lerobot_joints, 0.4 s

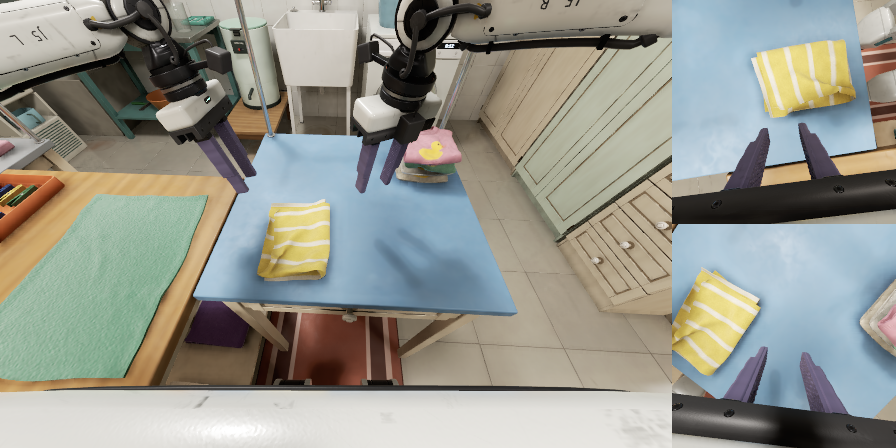R joints 118 24 -113 91 -65 73 33, 497 -77 920, 7 10 -99, 46 -88 -5, 50. L joints 104 42 -98 83 -66 87 -52, 509 191 915, -8 -24 -97, -100 5 7, 44. Torso joints 267. Base. Head 0 52. Camera 147 0 1228, 61 0 -79, 0 -100 0
{"right_j1.pos": 118.0, "right_j2.pos": 23.7, "right_j3.pos": -112.7, "right_j4.pos": 90.9, "right_j5.pos": -65.2, "right_j6.pos": 73.1, "right_j7.pos": 32.5, "right_grip.pos": 39, "left_j1.pos": 104.1, "left_j2.pos": 41.7, "left_j3.pos": -98.1, "left_j4.pos": 82.6, "left_j5.pos": -65.9, "left_j6.pos": 87.2, "left_j7.pos": -52.0, "left_grip.pos": 35, "t1.pos": 267.1, "forward.pos": 0.0, "left.pos": 0.0, "turn_left.pos": 0.0, "pan.pos": 0.1, "tilt.pos": 52.1}

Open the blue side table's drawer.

{"right_j1.pos": 118.1, "right_j2.pos": 23.8, "right_j3.pos": -112.7, "right_j4.pos": 91.2, "right_j5.pos": -65.3, "right_j6.pos": 73.1, "right_j7.pos": 32.7, "right_grip.pos": 39, "left_j1.pos": 104.3, "left_j2.pos": 41.9, "left_j3.pos": -98.1, "left_j4.pos": 82.9, "left_j5.pos": -65.9, "left_j6.pos": 87.2, "left_j7.pos": -51.9, "left_grip.pos": 35, "t1.pos": 267.0, "forward.pos": -71.2, "left.pos": 0.0, "turn_left.pos": 0.1, "pan.pos": 0.1, "tilt.pos": 52.1}
